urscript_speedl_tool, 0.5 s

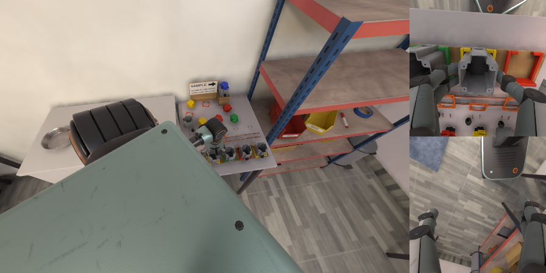R 261 696 -187, 1 100 0, -63 0 78, 126, tips 0 -75 146, 12 74 147, -12 74 147. L 46 733 357, 0 100 0, -99 0 -16, 55, tips 0 36 145, 12 -36 146, -12 -36 147. Base. Head 51 57. Camera 795, 0 84 54, 100 0 0

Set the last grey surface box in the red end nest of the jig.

speedl(in_tool([0.000, 0.000, 0.000, 0.00, 0.00, 0.00]), a=5) # right
rq_move(0) # right
set_thumb([0.000, 0.000, 0.000]) # right
set_index([0.000, 0.000, 0.000]) # right
set_middle([0.000, 0.000, 0.000]) # right
speedl(in_tool([0.001, 0.000, -0.022, 0.00, 0.00, 0.00]), a=5) # left
rq_move(130) # left
set_thumb([0.000, 0.004, 0.000]) # left
set_index([0.000, 0.000, 0.000]) # left
set_middle([0.000, 0.000, 0.000]) # left
set_base([0.000, 0.000, 0.000])
set_head([0.00, 0.00])
